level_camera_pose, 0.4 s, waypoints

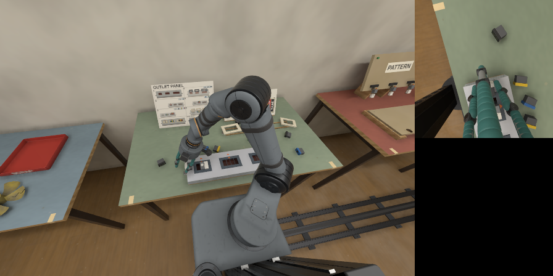R -127 665 347, -33 94 -5, -60 -16 78, 53. Base. Camera 761, 0 78 63, 100 0 0
R468666337467594495440484578053 B500500500

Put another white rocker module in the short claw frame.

R468669337467594494439483577051
